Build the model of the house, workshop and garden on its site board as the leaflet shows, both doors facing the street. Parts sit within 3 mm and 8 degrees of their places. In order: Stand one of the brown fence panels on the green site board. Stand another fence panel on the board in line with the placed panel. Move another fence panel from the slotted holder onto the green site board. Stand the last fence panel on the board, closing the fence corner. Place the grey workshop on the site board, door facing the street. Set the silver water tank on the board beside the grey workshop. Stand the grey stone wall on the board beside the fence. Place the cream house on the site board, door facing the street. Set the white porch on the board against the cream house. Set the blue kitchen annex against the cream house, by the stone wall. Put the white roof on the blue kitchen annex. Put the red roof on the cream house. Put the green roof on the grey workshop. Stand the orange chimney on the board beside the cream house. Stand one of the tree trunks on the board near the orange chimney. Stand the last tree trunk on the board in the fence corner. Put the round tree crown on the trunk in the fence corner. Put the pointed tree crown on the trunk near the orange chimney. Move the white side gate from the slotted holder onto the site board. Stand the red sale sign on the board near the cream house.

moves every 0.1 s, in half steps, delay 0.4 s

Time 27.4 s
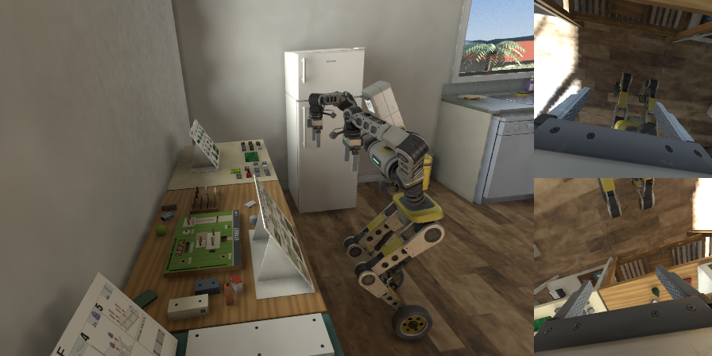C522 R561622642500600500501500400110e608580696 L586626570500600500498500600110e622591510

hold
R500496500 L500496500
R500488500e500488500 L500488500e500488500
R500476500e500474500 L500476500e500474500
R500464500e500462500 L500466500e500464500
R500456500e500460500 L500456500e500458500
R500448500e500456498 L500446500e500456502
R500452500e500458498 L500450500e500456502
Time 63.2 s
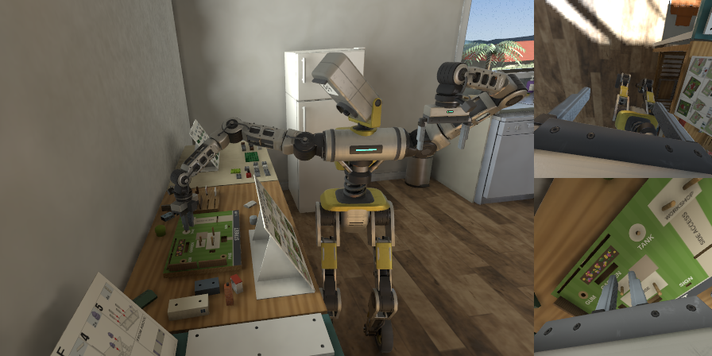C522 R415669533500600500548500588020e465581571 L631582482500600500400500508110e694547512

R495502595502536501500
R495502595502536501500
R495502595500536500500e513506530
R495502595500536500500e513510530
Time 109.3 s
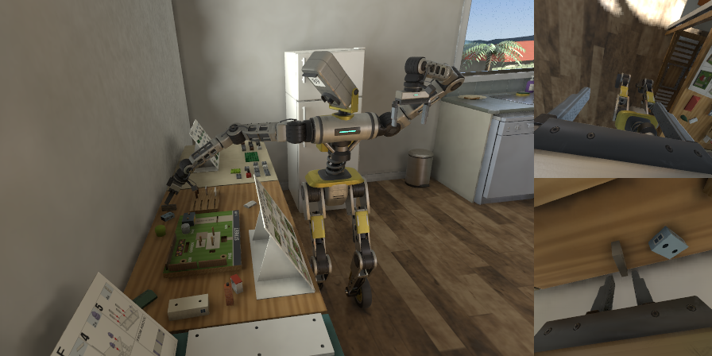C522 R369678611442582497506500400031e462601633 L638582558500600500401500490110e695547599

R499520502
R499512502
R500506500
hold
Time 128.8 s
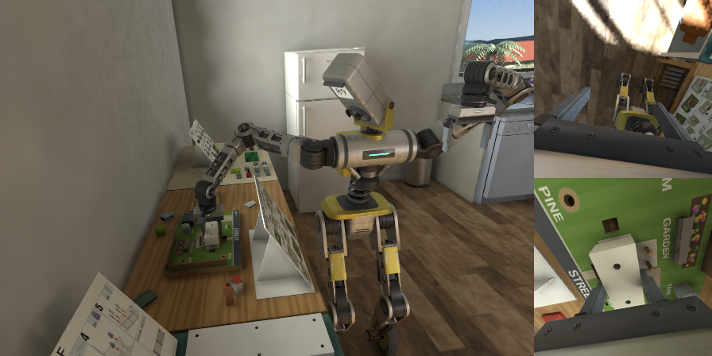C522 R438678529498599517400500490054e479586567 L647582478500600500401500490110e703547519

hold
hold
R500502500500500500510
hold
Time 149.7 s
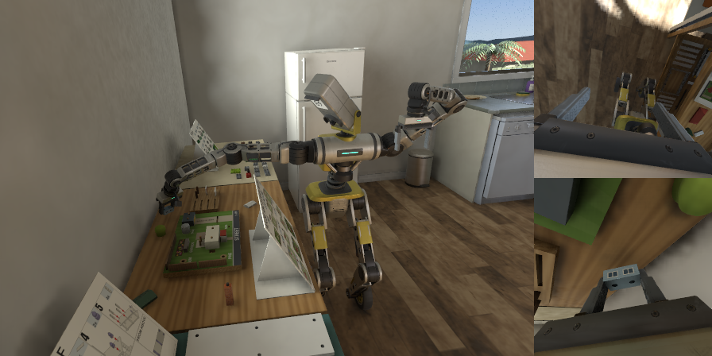C522 R375676588461587531437500423053e459616604 L640603547500600500401500490110e696568588

R567476416501492498500
R568484414501492498500
R568490414500492500500
R561496426500492500500
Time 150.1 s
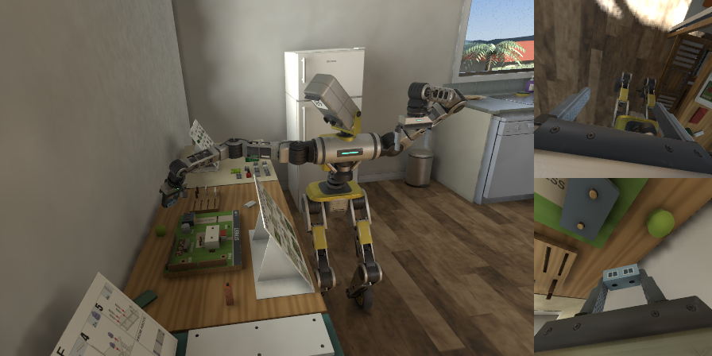C522 R385662575459587529442499419053e460612609 L640603547500600500401500490110e696568588

R550500441
R534506457501498498500
R519510474500498500500
R509506489
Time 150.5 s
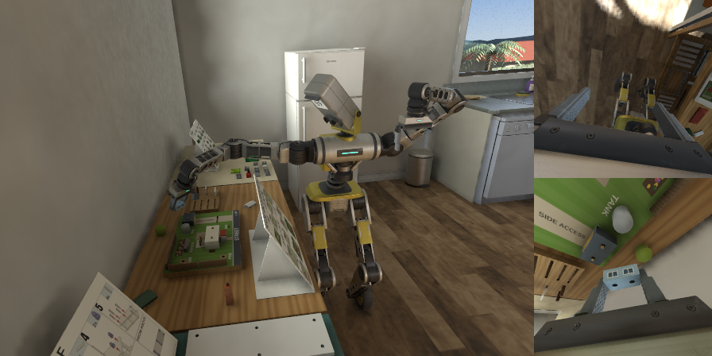C522 R400658556457587526447499415053e459612604 L640603547500600500401500490110e696568588

hold
hold
hold
R500496500 L500496500
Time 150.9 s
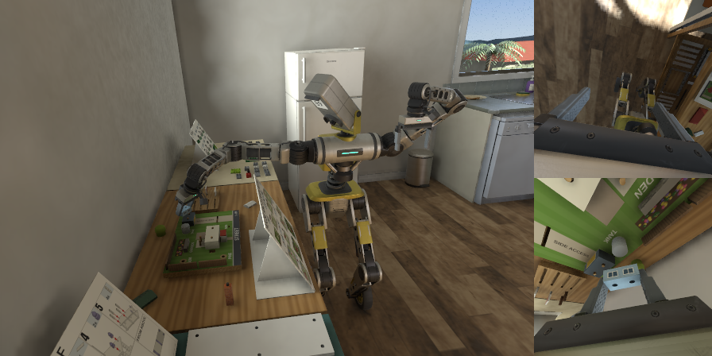C522 R408659547457586526449500414053e459613599 L640603547500600500401500490110e696568588

R500484500e500490500 L500484500e500484500
R500468500e500472500 L500468500e500466500
R500456500e500458500 L500454500e500456500
R500450500e500456500 L500448500e498456499
R500450500e500458500 L500452500e498456499
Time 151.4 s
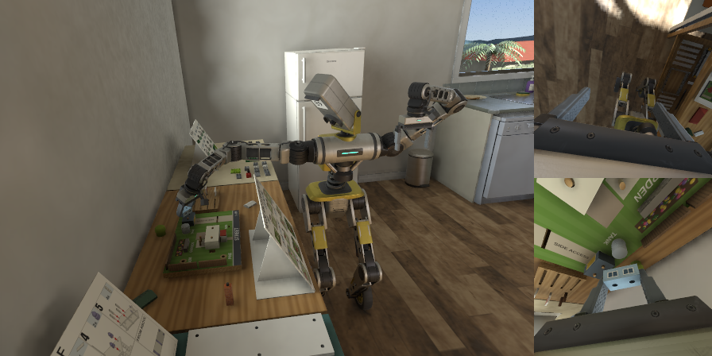C522 R408659546457587525449500414053e459613599 L640603547500600500401500490110e696568588

R500454500e500458500 L500456500e500456500
R500462500e500456500 L500462500e502458501
R500478500e500462500 L500476500e504468500
hold
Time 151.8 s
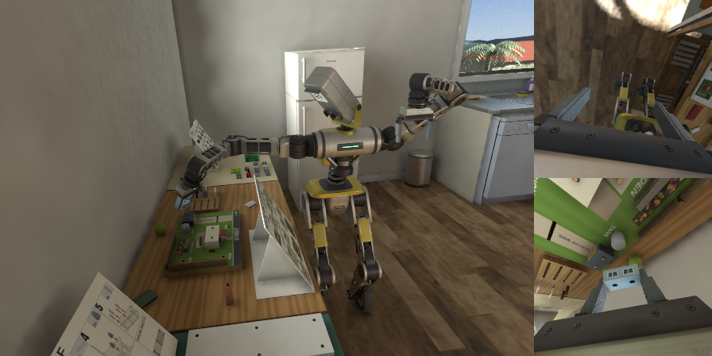C522 R408650546457587525449499414053e459605599 L640594547500600500401500490110e695559588

hold
hold
hold
hold
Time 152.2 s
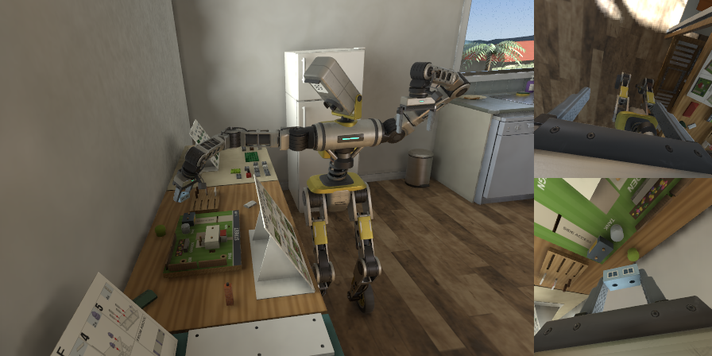C522 R408642546457587525449500414053e459596599 L640586547500600500401500490110e696551588

R500498500 B501500497
B501500485
B500500468
R498500504 B500500452
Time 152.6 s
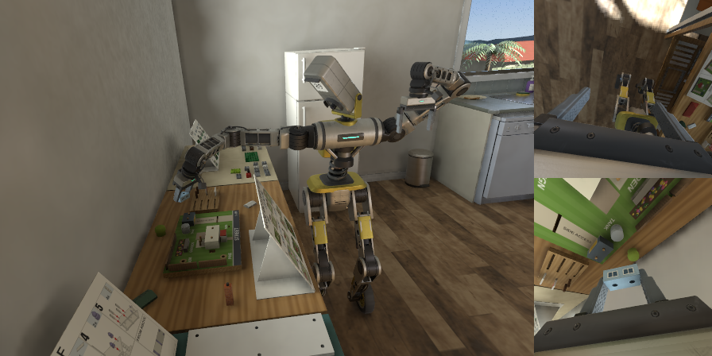C522 R408642546457587525449500414053e459596599 L640586547500600500401500490110e696551588

L497500501 B500500441
R499500502 B500500436
R499500502 B500500436
B500500441
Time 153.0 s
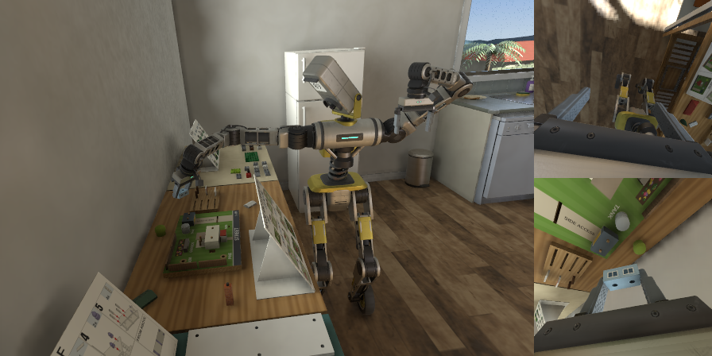C522 R404642558458586528444500417053e458596605 L635586544500600500400500496110e694551583

B500500451
R500500498 B500500465
R501500496 B500500483
L502500498
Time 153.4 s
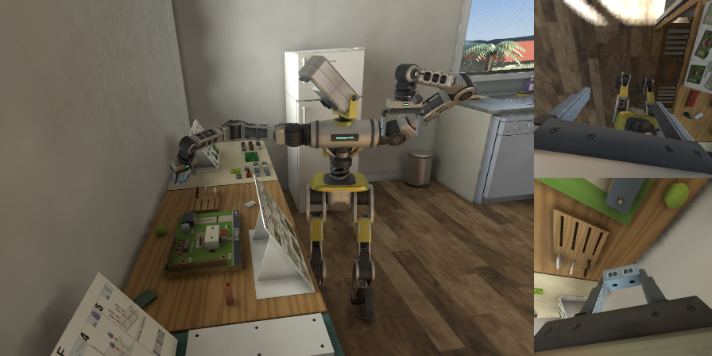C522 R396642594464587535429499430053e459596630 L621586536500600500401500515110e687550563

R501498496
L502500500
hold
hold
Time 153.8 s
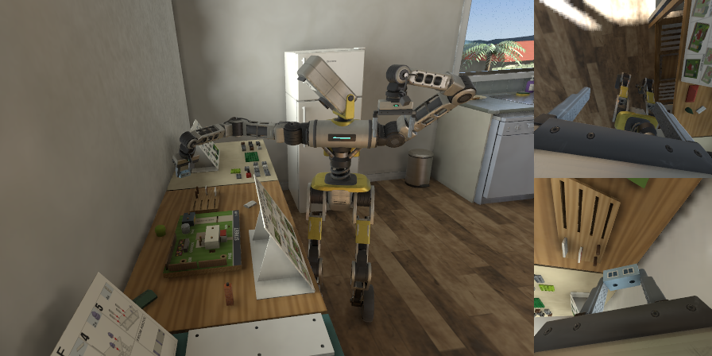C522 R395642611468587538423499436053e461596644 L613586533500600500403500524110e680550553

hold
R504490491
R509480475500496500500
R517482448500488500500
R526488425500482500500
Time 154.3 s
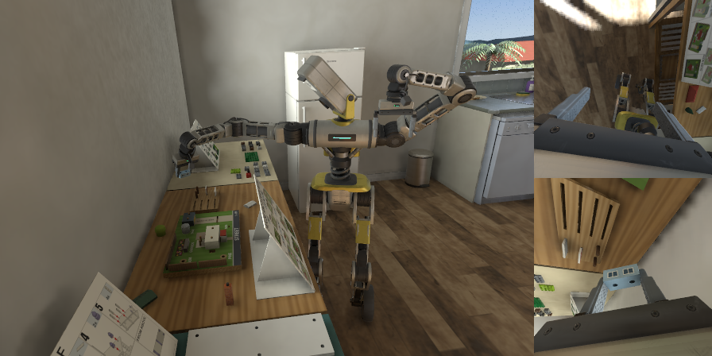C522 R395642610468587538423500436053e461596643 L614586533500600500403500524110e681551553

R531496408502476500500
R534504400500472500500
R535510399500468500500
R535510399500468500500
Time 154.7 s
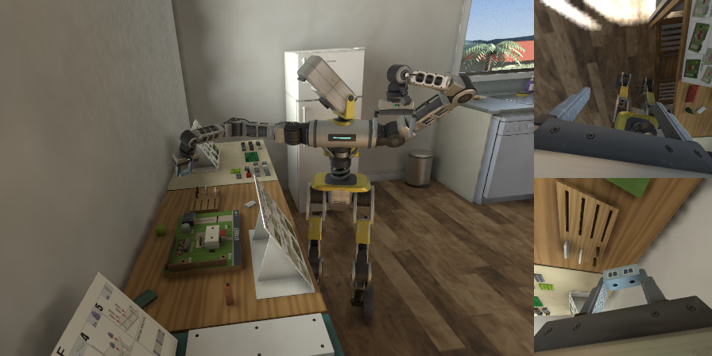C522 R397639604466587537426499433053e460596641 L614586533500600500403500524110e681551553

R535514399500468500500
R535518399500468500500
R535520399500470500500
R534522400500470500500
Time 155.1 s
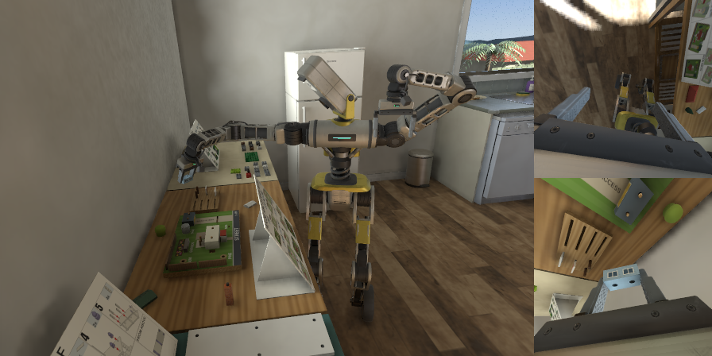C522 R404639583459586529441500419053e458598632 L614586533500600500403500524110e681551553

R534528402500468500500
R534532402498468500500e502514443
R533540404498468500500e504512442
R530548410500470500500
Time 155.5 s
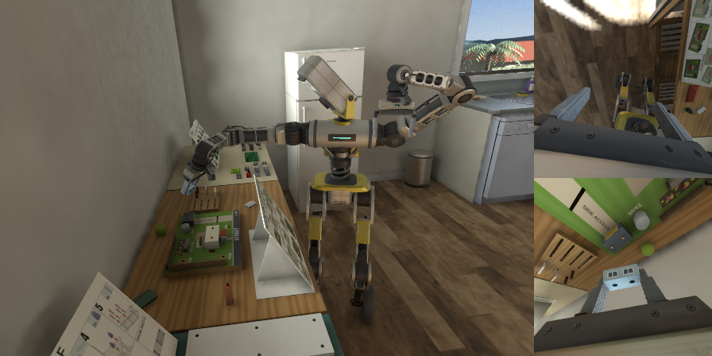C522 R412643561453586519462500408053e456602620 L614586533500600500403500524110e681551553

R529560420500470500500
R524570433500470500500
R516570454498476500500
R509564473498484500500
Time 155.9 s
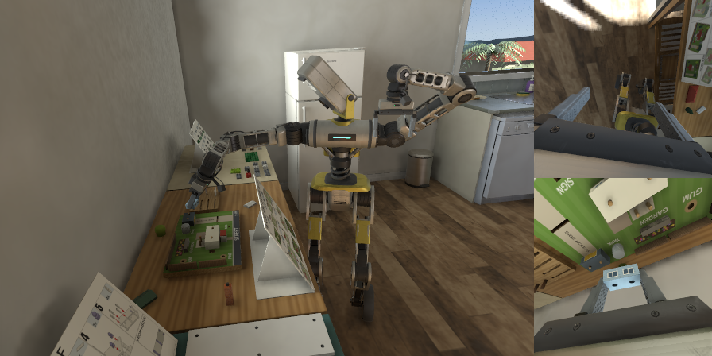C522 R419650540450586508485500401053e456605607 L614586533500600500403500524110e681551553

R504548489
R503532496500498500500
hold
R500504500
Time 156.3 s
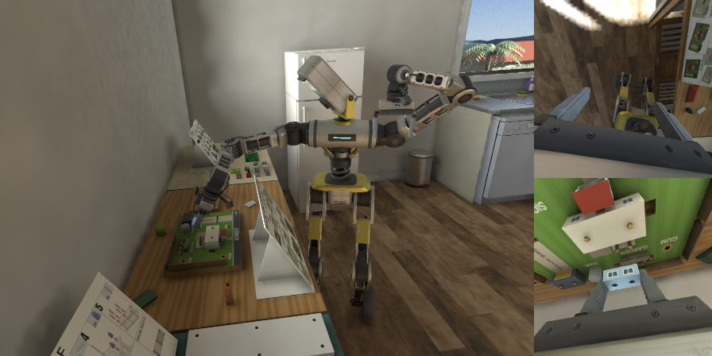C522 R425664525450586498505500400053e458611598 L614586533500600500403500524110e681551553

hold
hold
R500508500
R500516500500498502500
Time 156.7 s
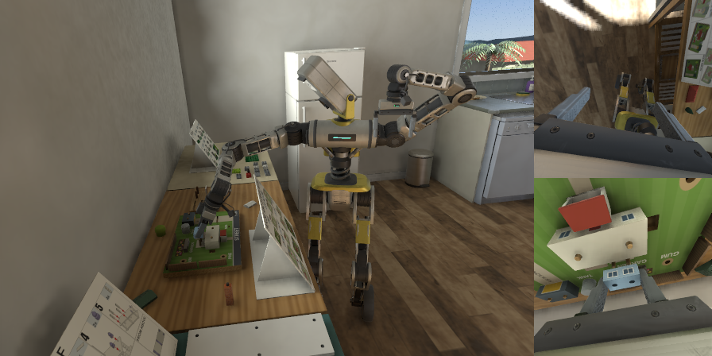C522 R425672524450586496509500400053e459613597 L614586533500600500403500524110e681551553

R500520500
R500518500
R500514500
R500510500
R500510500
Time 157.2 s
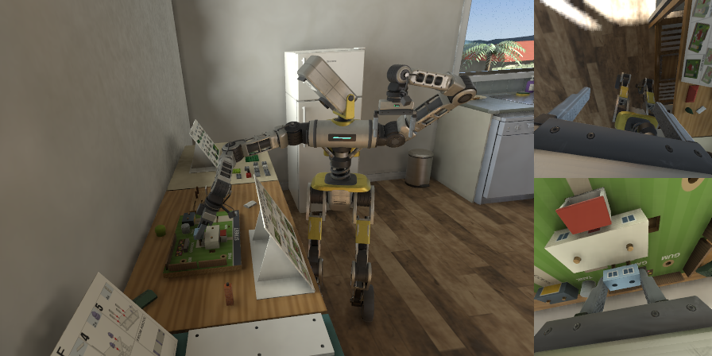C522 R425673524450586495509500400053e459614597 L614586533500600500403500524110e681551553

R500508500
hold
hold
hold
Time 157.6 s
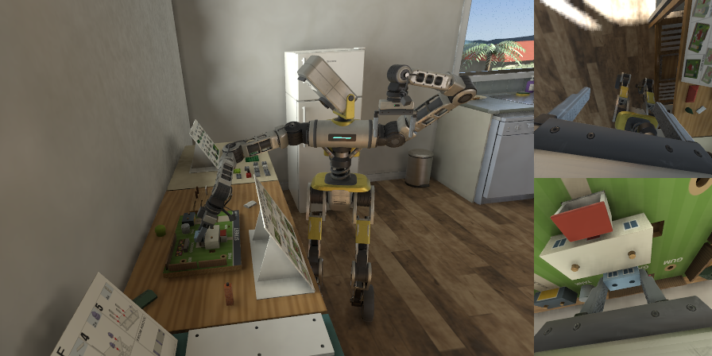C522 R425676524449586495510500400053e459615597 L614586533500600500403500524110e681551553

R498508500
R498516500
R498520500
R498518500
R498514502
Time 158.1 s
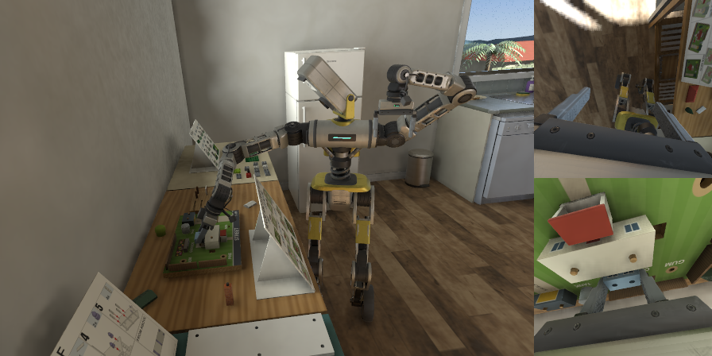C522 R425677524449586495510500400053e459615597 L614586533500600500403500524110e681551553

R498510502
hold
hold
R498506500500502500511
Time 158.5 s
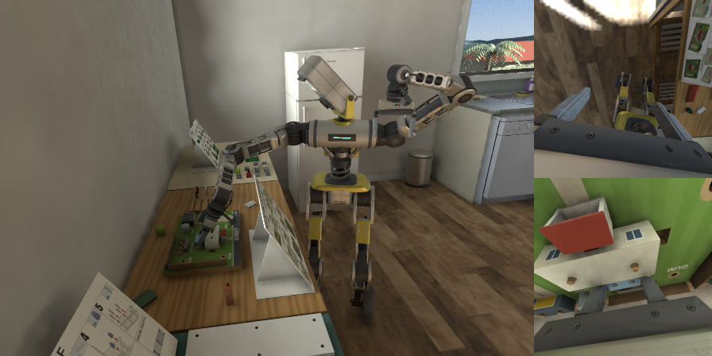C522 R425681524450586495510500400053e460616596 L614586533500600500403500524110e681551553

hold
R500502500500500502500
hold
R502498500
